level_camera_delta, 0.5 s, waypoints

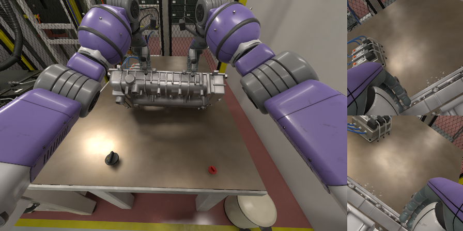R 80 237 526, -5 97 -23, -6 22 97, 37, tips 14 15 125, 21 68 125, 4 67 125, -13 66 121. L -122 230 527, 5 97 -23, 1 -23 -97, 37, tips 17 -16 125, 21 -69 125, 4 -67 126, -12 -67 121. Base. Head 3 45. Camera 1395, 0 70 71, 100 0 0

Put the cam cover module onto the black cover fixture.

R500507503499501499479t503522496i500499500m500500500r500501500 L497509504500500501478t496478497i500502501m500500500r500500500 B500500500
